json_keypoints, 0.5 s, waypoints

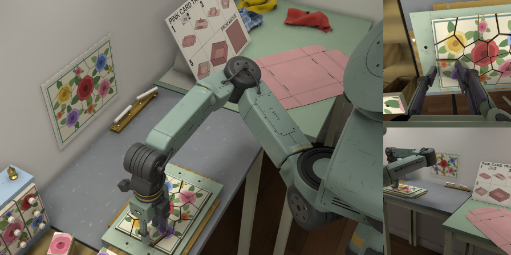R 570 171 53, 0 0 -100, -8 -100 0, 46. Base. Camera 176 680 976, 36 -65 -67, -88 -48 -1
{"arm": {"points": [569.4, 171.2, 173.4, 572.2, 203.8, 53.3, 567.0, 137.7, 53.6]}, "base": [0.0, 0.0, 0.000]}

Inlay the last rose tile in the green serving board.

{"arm": {"points": [569.7, 170.7, 162.9, 572.3, 200.6, 42.8, 567.5, 139.8, 43.0]}, "base": [-0.1, 0.0, 0.000]}
